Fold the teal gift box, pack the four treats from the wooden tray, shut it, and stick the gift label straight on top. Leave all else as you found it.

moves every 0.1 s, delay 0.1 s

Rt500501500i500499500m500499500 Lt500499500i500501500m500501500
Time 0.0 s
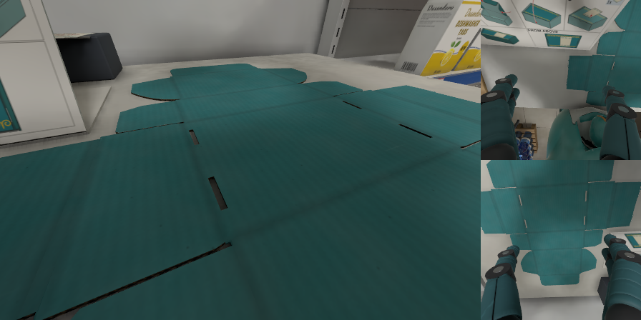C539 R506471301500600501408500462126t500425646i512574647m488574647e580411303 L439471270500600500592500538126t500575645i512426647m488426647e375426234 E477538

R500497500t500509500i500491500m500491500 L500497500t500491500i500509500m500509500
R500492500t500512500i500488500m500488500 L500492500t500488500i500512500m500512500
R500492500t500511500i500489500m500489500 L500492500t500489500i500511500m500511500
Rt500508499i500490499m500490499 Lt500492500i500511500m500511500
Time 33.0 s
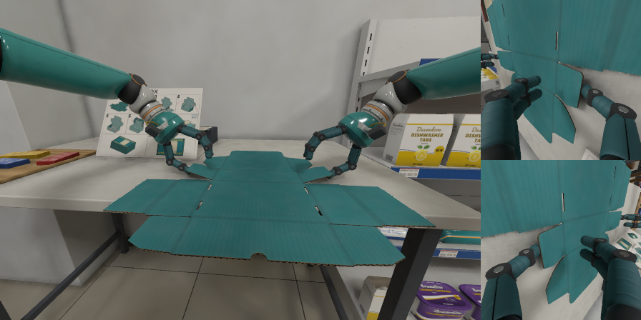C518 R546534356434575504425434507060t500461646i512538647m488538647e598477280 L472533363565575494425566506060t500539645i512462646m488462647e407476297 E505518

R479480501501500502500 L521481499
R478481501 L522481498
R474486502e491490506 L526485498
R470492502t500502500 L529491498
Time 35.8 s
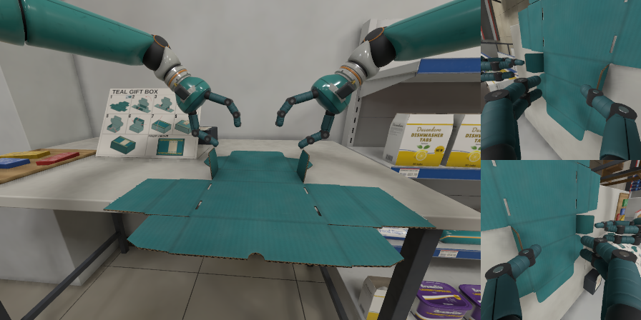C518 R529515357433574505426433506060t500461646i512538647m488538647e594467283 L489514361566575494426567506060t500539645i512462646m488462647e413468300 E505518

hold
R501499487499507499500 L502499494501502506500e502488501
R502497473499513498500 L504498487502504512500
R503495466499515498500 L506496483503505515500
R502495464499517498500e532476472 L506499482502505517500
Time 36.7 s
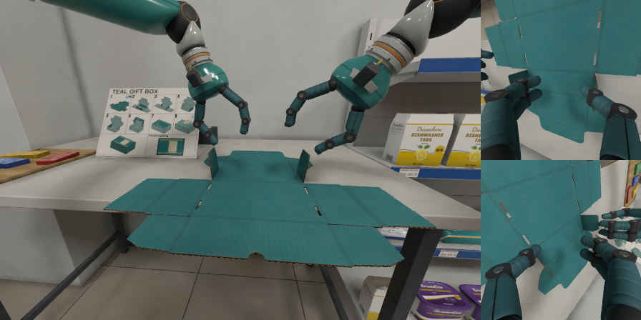C518 R530512333446578531432438538060t500461646i512538647m488538647e616448263 L492514349530595494407531521060t500539645i512462646m488462647e421452301 E505518

R492508467495520498500e498482495 L503509491502504510500
R489511470494522497500e497498503 L502512494501503508500
R487513472493523497500e492511513 L502513498501502506500
R485516472493525497500 L502517499501502505500
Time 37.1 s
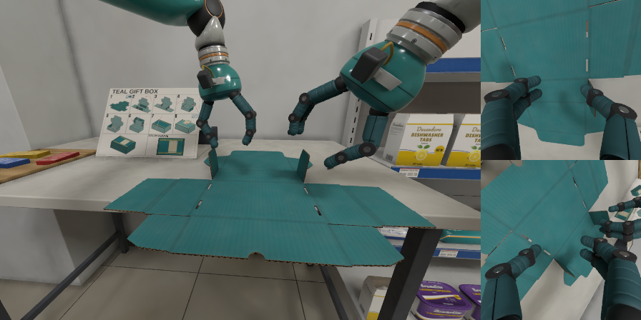C518 R527515319460582540446443562060t500461646i512538647m488538647e614446264 L493518346515599495405516527060t500539645i512462646m488462647e426452302 E505518

R484517471493527497500 L502519499502502505500
R482519469492529497500 L502521497502502505500
R482519468492530496500 L501520498502503505500
R482518468492530496500 L501520498501503506500
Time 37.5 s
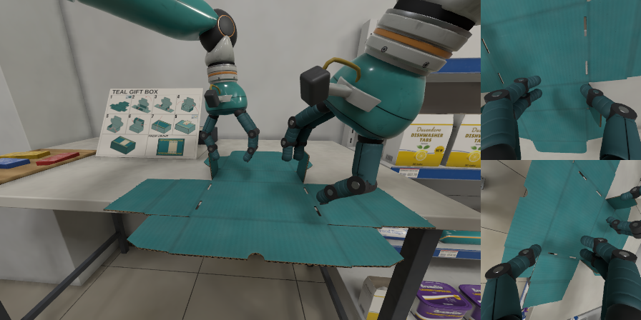C518 R520523306482588544474453584060t500461646i512538647m488538647e600451278 L494527345508600498405508530060t500539645i512462646m488462647e430455303 E505518

R482519468492530496500e447511532 L502521498501502506500
R486516473493525497500 L502517498502502505500
R493508485497514498500 L500509499e504500500
R498502496499504499500 Le502497500
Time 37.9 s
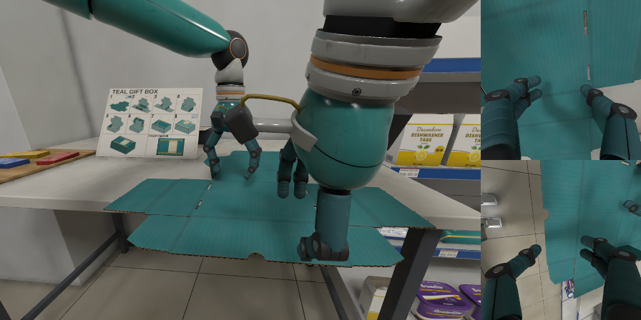C518 R514530293502592538507462592060t500461646i512538647m488538647e583455287 L494535344500600499406500533060t500539645i512462646m488462647e434457303 E505518

hold
hold
R501517504505501500500 L500510501500501500500
R502533507510501499500 L499519502
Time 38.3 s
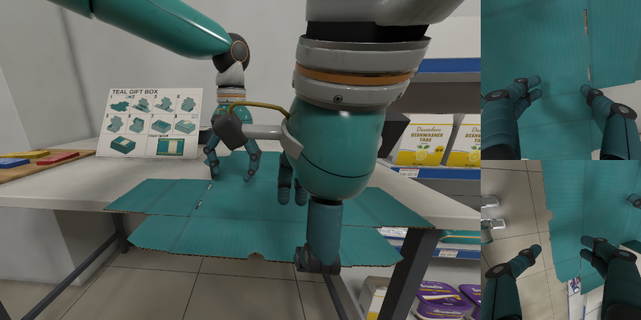C518 R514531294503592539508461592060t500461646i512538647m488538647e582457288 L494535344500600500406500534060t500539645i512462646m488462647e434458303 E505518

R502530505510501499500 L499518502
R501517503507500500500 L500510501
R500511502506500500500 L500508500
R500510505506500499500 L500510500m500499500
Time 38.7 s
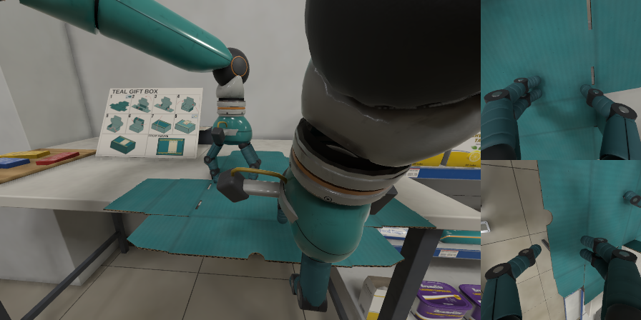C518 R514542296504586550508450586060t500461646i512538647m488538647e578466290 L494541345500600500406500534059t500539645i512462646m488463646e435461304 E505518

R501507513505500499500e497503501 L499510500m500498501
R502504519505500500500e501498500 L499510500i500499501
R502501514 Lm500497501
hold
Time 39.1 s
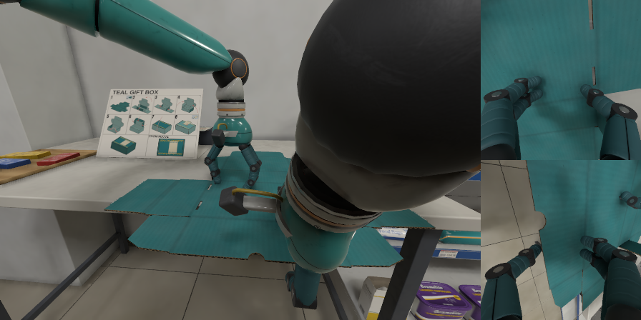C518 R515545301505582557508443582060t500461646i512538647m488538647e578467290 L494541345501600500406501534059t500540645i512463646m488464646e435461304 E505518

R500499502 Lm500496501
Lt500499501i500498502
Lm500495502
hold
R501500502
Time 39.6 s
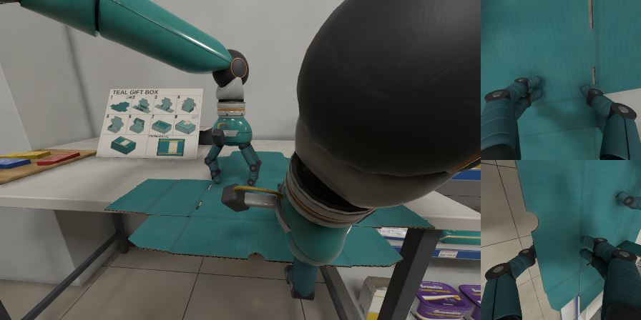C518 R515544302505582557508443582060t500461646i512538647m488538647e578467290 L494541345501600500406501534059t500539646i512463646m488463646e435461304 E505518

Lm500495501
R500500502 Li500498501m500494501
hold
Li500497501
hold
R501493503 Lm500493501
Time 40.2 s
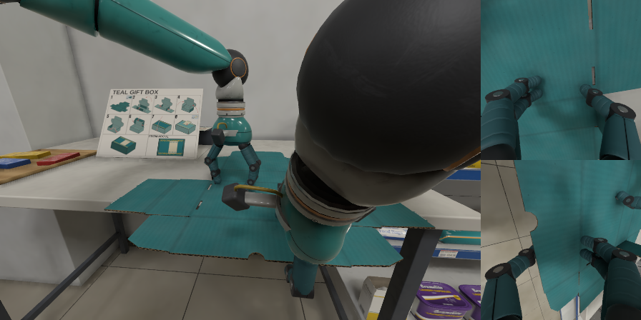C518 R515544302505582557508443582060t500461646i512538647m488538647e578467290 L494541345501600500406501534059t500539646i512462647m488463647e435461304 E505518

R501480506
R501472511498500500500
R501471516496500500500t500502500 Lt500501499
R501473522495500501500t500504500e512474493 Lm500493500
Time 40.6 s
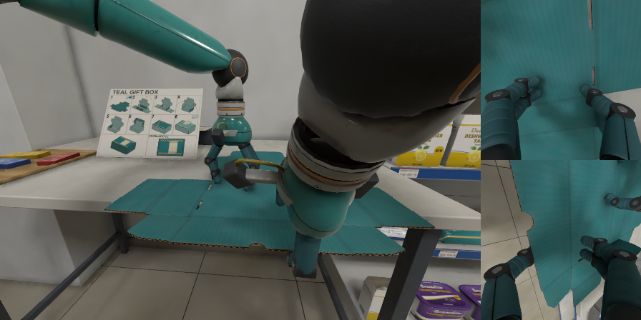C518 R515536305505583555508445583064t500457646i512538647m488538647e582459289 L494541346501600500406501534059t500539646i512462647m488462647e435461304 E505518

R502476528494500501500t500506500e512477493
R502481533494500501500t500507500e509484494 Lm500493501
R502488535494501501500t500507500e507491496
R503493536494501501500t500508500e505494497 L499510498500501502500t500500501
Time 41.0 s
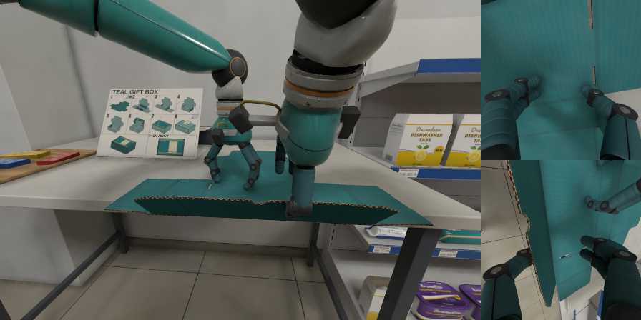C518 R516527315504588547508453588064t500457646i512538647m488538647e586451286 L494540346502600500406502534061t500539645i512462646m488460647e435461304 E505518

R503499537493500501500t500509499 Lm500496501
R503505533494500501500t500509499
R503508526496500501500t500509499 Li500497501
R502510518497500501500t500509499 Lm500497500
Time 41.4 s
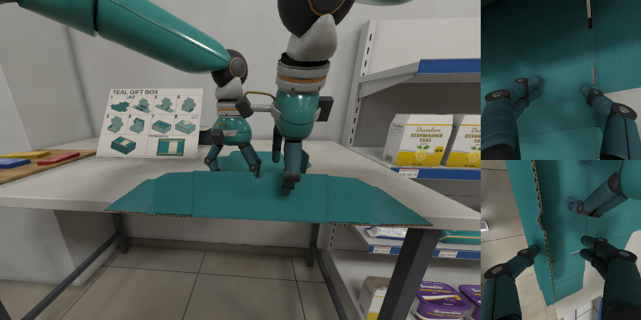C518 R517527328503592538509462592062t500459645i512538647m488538647e585453287 L494541346502600500406501534061t500539645i512462647m488460647e435461304 E505518

R501511514
R501511512499500500500 Lm500498500
R502512512
R502513512500501500500t500508500 Lm500499500
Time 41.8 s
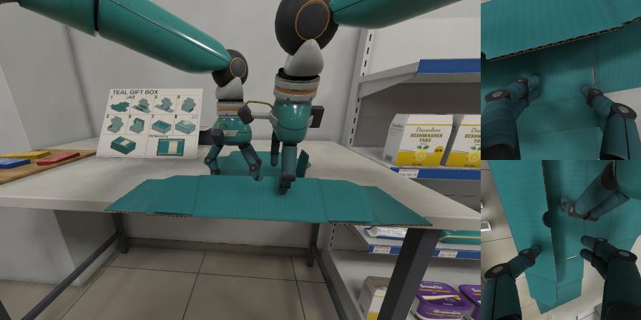C518 R518531332503594534508466594061t500460645i512538647m488538647e584456288 L494541346501600501406501534061t500539646i512462646m488460647e435462304 E505518

hold
Lt500499500m500500501
Rt500510501 Lm500501501
Rt500511501 Li500496502
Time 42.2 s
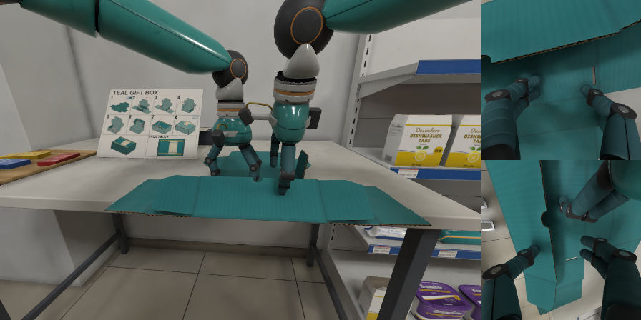C518 R518531333502595532509468594062t500459645i512538647m488538647e584456288 L494541346501600501406501534061t500540646i512462646m488460647e435462304 E505518

Lm500502501
Rt500511500
Rt500512500 Li500495501m500502500
Lm500502500
Lm500503500
Rt500512500 Lt500498500i500494501
Rt500513500
Lm500504500
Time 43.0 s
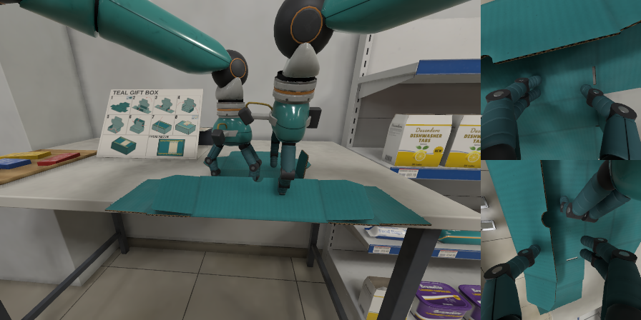C518 R518531333502595531509469595061t500460645i512538647m488538647e584456288 L494541346502600501406501534061t500540646i512463647m488460647e435462304 E505518

hold
Rt500513500 Lm500504499
Li500493501m500504499
hold
Lm500499500
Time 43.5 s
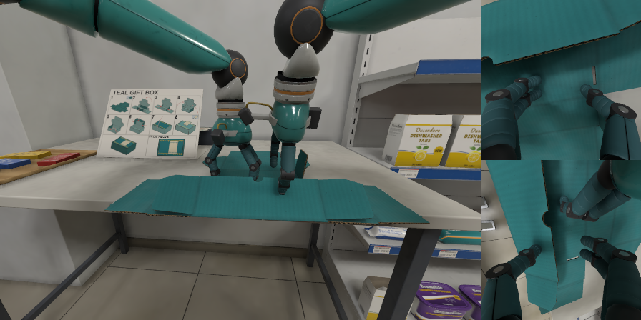C518 R518531333502595531509469595060t500461646i512538647m488538647e584456288 L494541346501600501406501534059t500539646i512462646m488464646e435462304 E505518

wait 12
Rt500512499
Lt500500499
hold
hold
Lt500500501
hold
Li500493502m500499501
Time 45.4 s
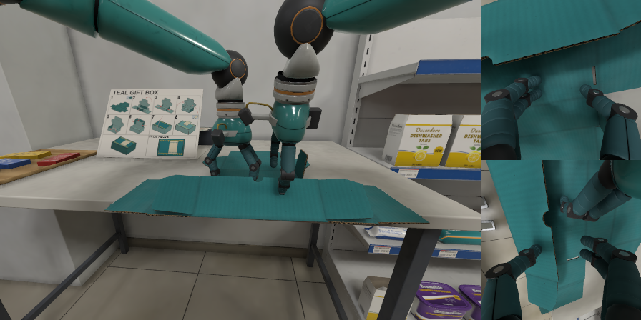C518 R518531333502595532509468594058t500463645i512538647m488538647e584456288 L494541346501600500406501534060t500540645i512462646m488463646e435462304 E505518

R501505503t500501501i500508500m500508500 Lm500499500
R500496496505501499500t500489502i500516500m500517500
R499489488507501499500t500481501i500519500m500519500 Lm500499500
R499487481507500499500t500478500e505487496
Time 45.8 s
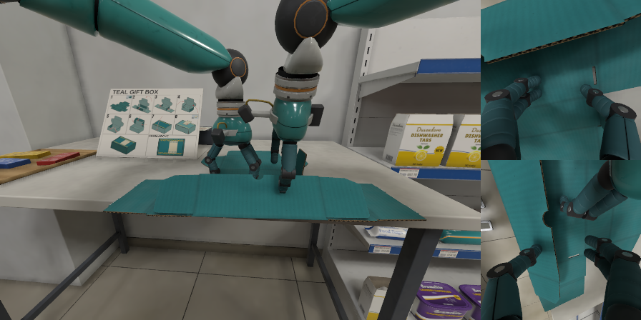C518 R518528330503593536509464593079t500455647i512551647m488552647e585454287 L494541346501600500406501534060t500539646i512462647m488462646e435461304 E505518

R498490477507500499500t500481498e502488497
R498494475508500499500t500486498e501492498
R498492476t500497499e501492498
R498487476500500500500t500503500
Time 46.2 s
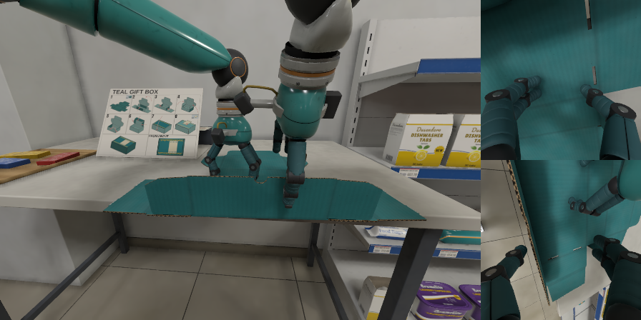C518 R517523319504589546508454588105t500436645i512558647m488558647e586449285 L494540346501600500406501534060t500539646i512462647m488462646e435461304 E505518

R502482480496495501500 Lt500500499
R509479485494485501500
R515483490495477501500
R518491493499472502500t500501500
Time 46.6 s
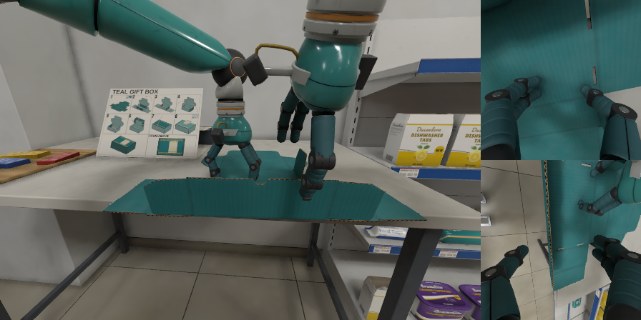C518 R520515312494591540490460591100t500440645i512558647m488558647e596444279 L494541346502600500406502535060t500539645i512462647m488462646e435461304 E505518

R519498494502471502500e540500471
R519499495503471502500
R518498495503471502500 Lt500500501
R519499495503471502500
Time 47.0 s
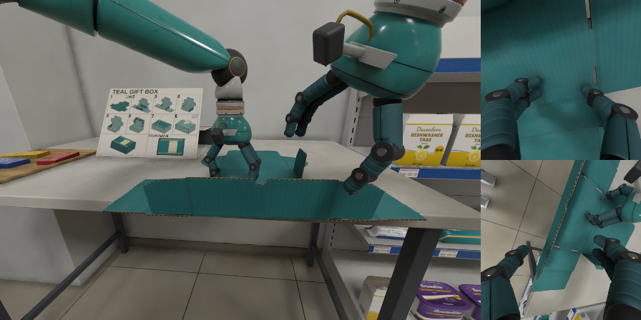C518 R527514309474590536454456577100t500441645i512558647m488558647e613445266 L494540346502600500406502535060t500539645i512462647m488462646e434461304 E505518

R519499495503471502500
R519498496503470502500
R519498496503470502500 Li500492501
R519499496503470501500
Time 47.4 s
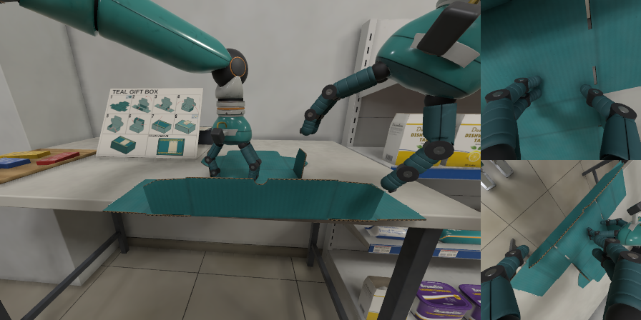C518 R535512306458587524427451548100t500441645i512558647m488558647e623447253 L494540346501600500406501535060t500539645i512462647m488462646e435461304 E505518

R514499497503477501500e509501487
R506500499502489501500
hold
hold
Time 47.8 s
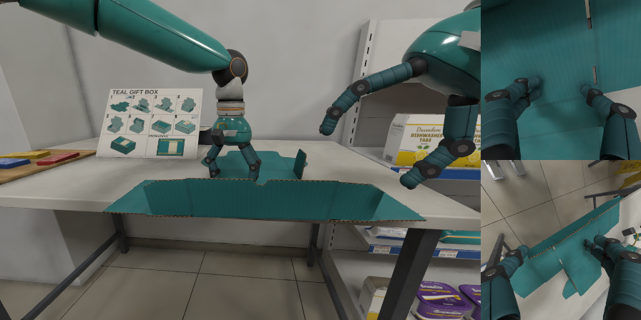C518 R539512305452586518419449530100t500441645i512558647m488558647e625447249 L494541346501600500406501535060t500539646i512462646m488462646e435461304 E505518

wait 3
Lm500501500
R501501500
hold
R500501501
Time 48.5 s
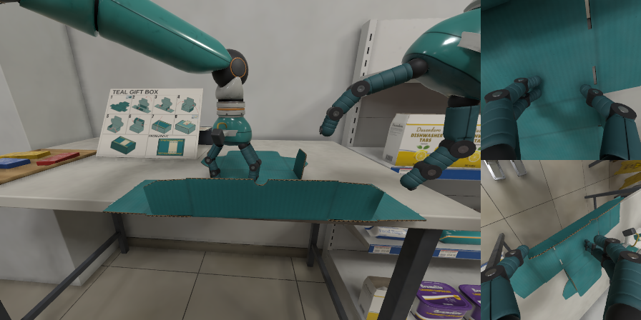C518 R539513304452586518419449530100t500441645i512558647m488558647e625447249 L494541346501600500406501535060t500539646i512462646m488462646e435461304 E505518

Li500492502
R500503501500499500500 Lm500501501
R500512502500493504500 L499511498
R500522503501488508500 L499512498
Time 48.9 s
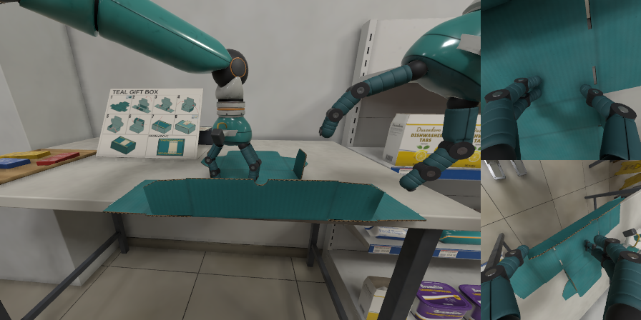C518 R539515305450585515419448527100t500441645i512558647m488558647e625449249 L494541346501600500406501535060t500539646i512462647m488462647e435461304 E505518

R500527503502485509500 Lt500501500
R500527503502485509500 L499513498
R501526506502486509500 L499514498
R502522510502488508500
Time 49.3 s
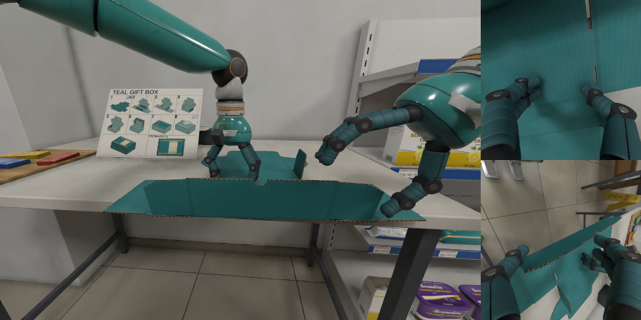C518 R538526306436577505423436508100t500441645i512558647m488558647e626459251 L494541346502600500406502535060t500539645i512462647m488462647e435462304 E505518

R504515518501493504500e495515511 Li500491501
R505508526501497501500e492508514
R501503530e490506516
R496501530500500500500e487507520
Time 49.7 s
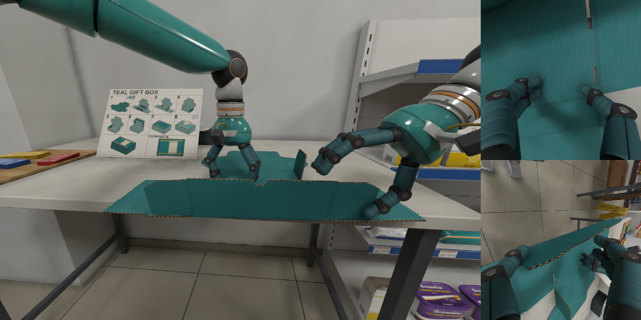C518 R539530315433574501426433501100t500441645i512558647m488558647e623465258 L494541346502600500406502535060t500539645i512462647m488462647e435462304 E505518

R490500528e485506521 Lm500500499
R484501525
R478500521 Lt500500501i500490501
R475501515
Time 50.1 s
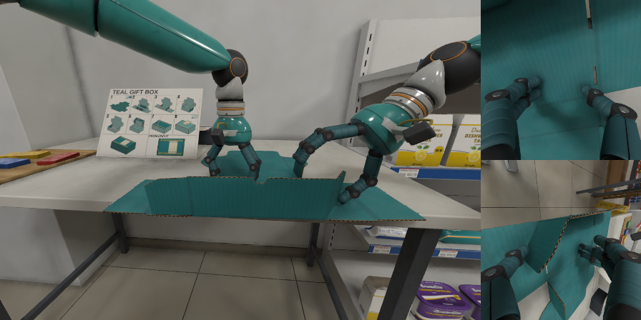C518 R532530325433574501426433502100t500441645i512558647m488558647e615467267 L494541346501600500406501535060t500539645i512462646m488462646e435461304 E505518

R472501508 Lm500500501
R471501503
R471501496e489496510 Li500491502
R473501490e491494508
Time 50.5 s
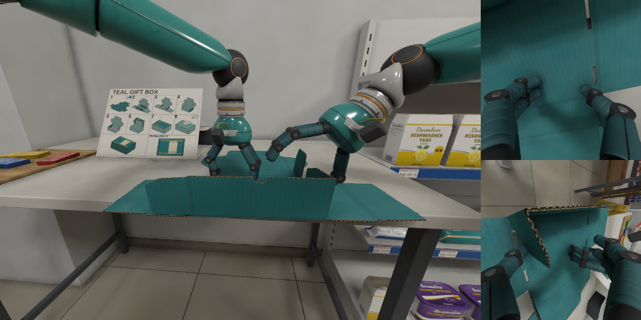C518 R520530326433574501426433502100t500440645i512558647m488558647e609467273 L494541346501600500406501535059t500539646i512462646m488462646e435461304 E505518

R479500487e496495504
R487501487e499497501 Lm500499500
R491500488e501497499
R493500490t500502501e501497499 Lt500501500
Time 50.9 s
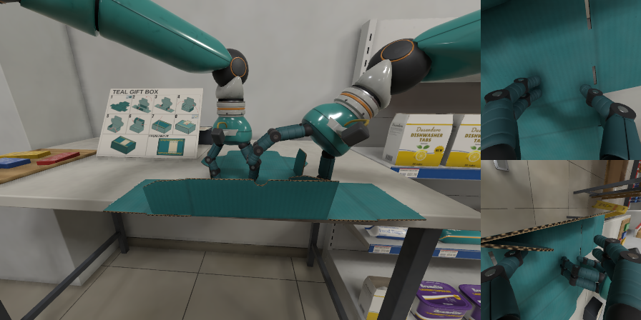C518 R513530320433574501426433501101t500440645i512558647m488558647e608465274 L494541346501600500406501535059t500539646i512462646m488462646e435461304 E505518

R496501494e500499500
R500501500
R505501510 Lm500499501
R511501518
